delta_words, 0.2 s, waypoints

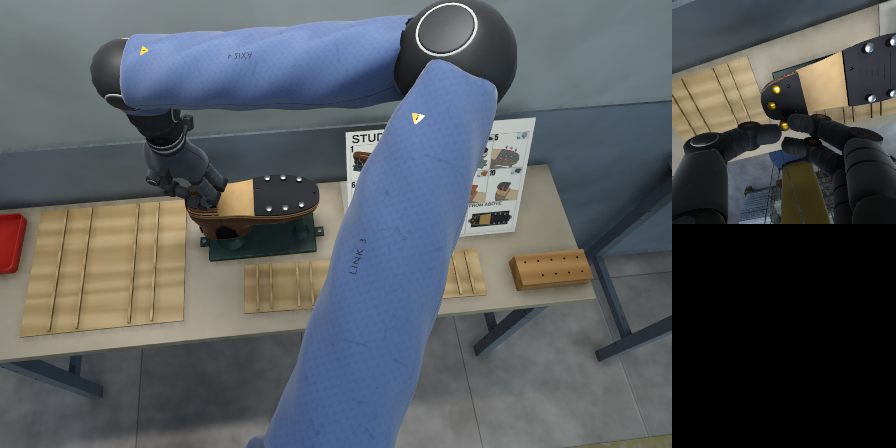R -266 855 497, -1 100 0, 97 1 -23, 3, tips 0 -14 159, 15 13 161, -15 8 159. Base. Camera 1898, 2 89 46, 100 -2 0

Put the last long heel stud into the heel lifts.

R down 2 tipaway 0 close 2t500502498i500496498m500501500 B500500500
